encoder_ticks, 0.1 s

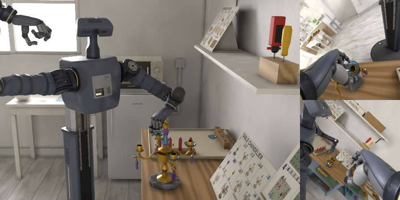R joints 122 83 -41 93 143 -113 -3, 219 -381 689, 17 30 -94, 47 81 34, 13, tips 18 27 107, 18 67 108, 6 43 74, -10 40 66, -22 39 60. L joints 37 47 -38 119 93 -88 -52, 380 144 220, 1 -2 -100, 30 95 -1, 35, tips 15 -12 124, 15 -80 125, 7 -44 71, -10 -40 63, -22 -39 57. Torso joints 748. Base. Camera 1444 -1076 829, -65 71 -26, 73 68 1
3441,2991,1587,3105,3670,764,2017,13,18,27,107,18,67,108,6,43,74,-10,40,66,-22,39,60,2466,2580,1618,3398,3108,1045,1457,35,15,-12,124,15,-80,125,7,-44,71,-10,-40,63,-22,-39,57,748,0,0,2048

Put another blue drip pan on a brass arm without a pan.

3442,2991,1587,3105,3670,764,2018,13,17,27,107,18,67,108,6,43,74,-10,40,66,-21,39,60,2452,2580,1612,3394,3096,1055,1444,20,15,-14,124,15,-77,125,7,-44,70,-10,-40,63,-21,-40,56,748,0,0,2048
